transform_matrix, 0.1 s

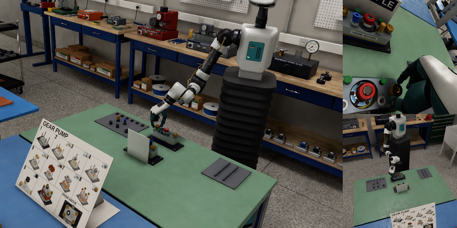R 444 -440 82, 0 0 -100, 61 -79 0, 16, tips 16 25 124, 15 69 125, 7 44 75, -10 40 66, -21 40 59. Base. Camera 1978 -22 905, -88 -20 -43, -26 96 9
matrix: 0.792 0.610 -0.002 0.444 0.610 -0.792 -0.002 -0.440 -0.003 0.001 -1.000 0.082; gripper: 0.016; thumb: 0.016 0.025 0.124; index: 0.015 0.069 0.125; middle: 0.007 0.044 0.075; ring: -0.010 0.040 0.066; little: -0.021 0.040 0.059
base: 0.000 0.000 0.000

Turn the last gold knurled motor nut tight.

matrix: 0.792 0.610 -0.001 0.441 0.610 -0.792 -0.002 -0.437 -0.002 0.001 -1.000 0.082; thumb: 0.015 0.025 0.124; middle: 0.006 0.044 0.074
